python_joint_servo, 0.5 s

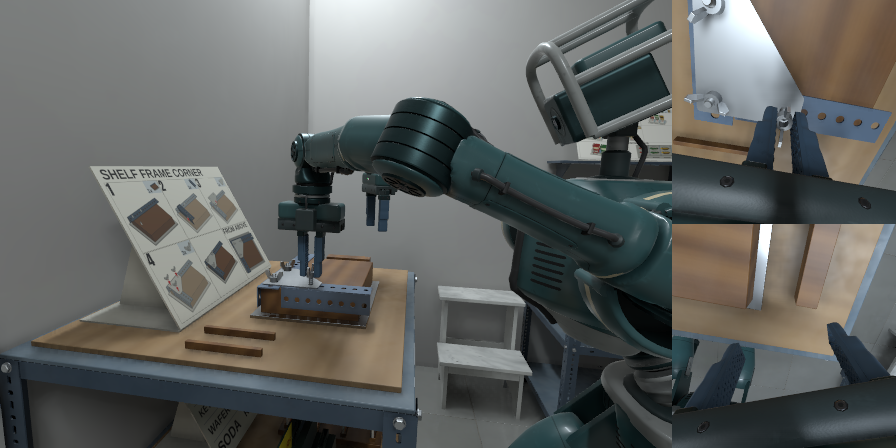R joints 142 48 -124 103 -57 91 21, 418 -248 997, 0 0 -100, 40 -91 0, 80. L joints 116 10 -106 71 -63 89 -35, 509 23 948, 0 0 -100, -100 3 0, 15. Torso joints 249. Base. Camera 337 688 1133, 19 -97 -15, -98 -19 2
right.servo_j([2.480, 0.840, -2.169, 1.802, -0.994, 1.581, 0.369])
right.gripper.move(0.080)
left.servo_j([2.018, 0.179, -1.841, 1.242, -1.100, 1.551, -0.608])
left.gripper.move(0.015)
torso.move(0.249)
base.move(0.000, 0.000, 0.000)

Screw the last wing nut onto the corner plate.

right.servo_j([2.479, 0.838, -2.169, 1.800, -0.994, 1.581, 0.369])
left.servo_j([2.000, 0.184, -1.849, 1.257, -1.113, 1.530, -0.601])
left.gripper.move(0.008)
